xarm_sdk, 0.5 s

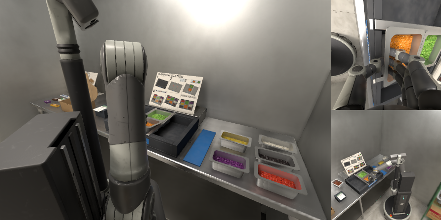R 114 527 113, 26 28 -93, 63 68 38, 0, tips 0 -12 175, 30 12 178, 0 11 179, -30 12 178. Base. Camera 88 -297 572, 21 89 -40, 97 -23 1
arm.set_servo_cartesian([113.6, 526.5, 113.1, 157.7, 0.0, 136.9])
arm.set_gripper_position(0)
arm.move_thumb(0.0, -12.2, 174.8)
arm.move_index(30.3, 11.6, 177.6)
arm.move_middle(0.0, 11.0, 178.8)
arm.move_ring(-30.3, 11.5, 178.2)
base.move(0.0, 0.0, 0.0)

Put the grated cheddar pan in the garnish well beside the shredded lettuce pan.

arm.set_servo_cartesian([109.2, 523.3, 111.3, 173.5, -0.1, 137.0])
arm.set_gripper_position(97)
arm.move_thumb(0.0, -22.7, 174.9)
arm.move_index(30.3, 20.1, 177.7)
arm.move_middle(0.0, 21.6, 177.9)
arm.move_ring(-30.3, 20.9, 178.2)
